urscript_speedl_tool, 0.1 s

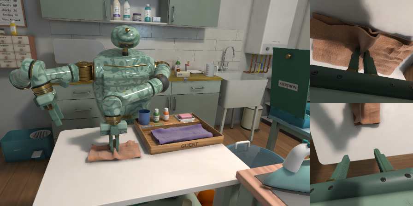R -373 330 719, 28 95 10, 33 0 -94, 60. L -161 476 745, 5 99 -17, 96 0 29, 12. Base. Camera 495, 1 32 95, 100 -4 0

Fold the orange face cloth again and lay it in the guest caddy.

speedl(in_tool([0.000, 0.000, 0.000, 0.00, 0.00, 0.00]), a=5) # right
rq_move(115) # right
speedl(in_tool([-0.016, 0.000, -0.088, 0.00, 0.00, 0.00]), a=5) # left
rq_move(241) # left
set_base([0.000, 0.000, 0.00])
